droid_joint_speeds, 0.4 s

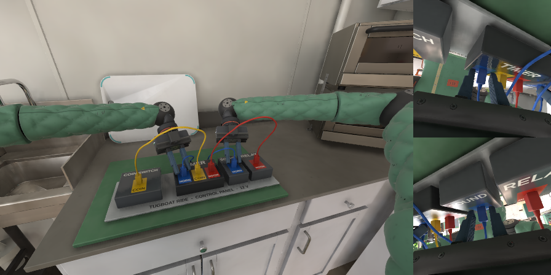R joints 116 60 -114 115 -32 101 73, 545 -278 79, -73 25 -64, -33 -94 0, 27. L joints 103 22 -98 102 -29 87 85, 559 -103 80, -76 -14 -64, 18 -98 0, 27. Torso joints 507. Camera 149 -35 388, 84 -31 -44, -34 -94 0

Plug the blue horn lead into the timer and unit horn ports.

[0.02, -0.02, 0.02, -0.07, 0.03, 0.06, 0.00, 0.75, 0.02, 0.00, 0.02, -0.06, 0.02, 0.06, -0.01, 0.75, 0.000]
